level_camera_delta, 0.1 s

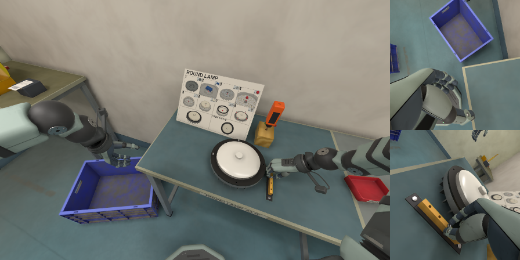R 315 576 279, -4 100 1, -94 -4 35, 1, tips 12 30 105, 13 49 105, 6 37 62, -8 34 55. L -229 453 309, 69 65 32, 64 -75 15, 56, tips 13 -5 104, 17 -74 105, 3 -74 105, -11 -74 102. Base. Camera 1455, 0 73 68, 100 0 0

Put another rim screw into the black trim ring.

R500500500500500500499t500502499i500498499m500500500r500500500 L500500500500500500499t500500500i501499500m500500500r500500500 B500500500
